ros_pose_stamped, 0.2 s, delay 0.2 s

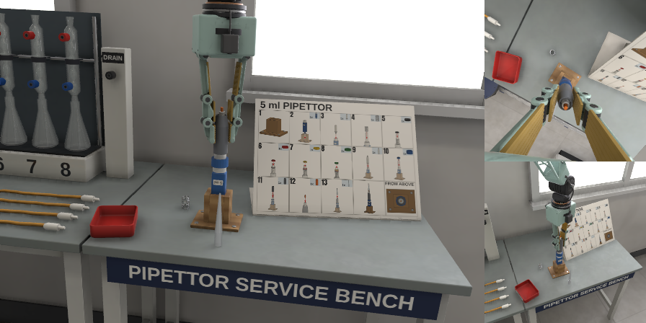R 685 469 219, 1 0 -100, 92 40 1, 30. Base. Camera 834 -448 430, -10 95 -29, 99 12 5
pose: {position: {x: 0.6847, y: 0.4692, z: 0.2186}, orientation: {x: 0.548, y: 0.837, z: 0.004, w: 0.003}}
gripper: {position: 0.0304}
base: {forward: 0.0000, left: 0.0000, turn_left: 0.000}

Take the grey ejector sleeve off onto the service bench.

pose: {position: {x: 0.6848, y: 0.4692, z: 0.2439}, orientation: {x: 0.548, y: 0.837, z: 0.003, w: 0.003}}
gripper: {position: 0.0209}
base: {forward: 0.0002, left: -0.0001, turn_left: 0.000}
